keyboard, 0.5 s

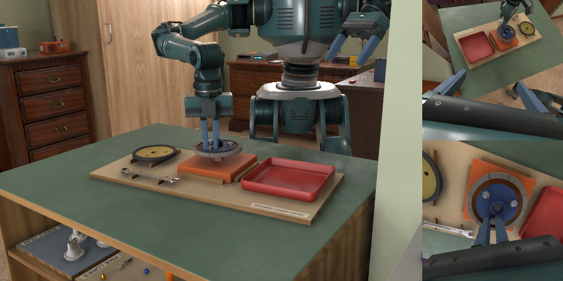R -13 307 965, 1 100 0, 100 -1 0, 12. L 332 126 1067, -56 80 -22, -36 1 93, 110. Base. Camera 396, -1 30 96, 100 4 0

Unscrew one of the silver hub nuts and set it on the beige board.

R> r1 z15
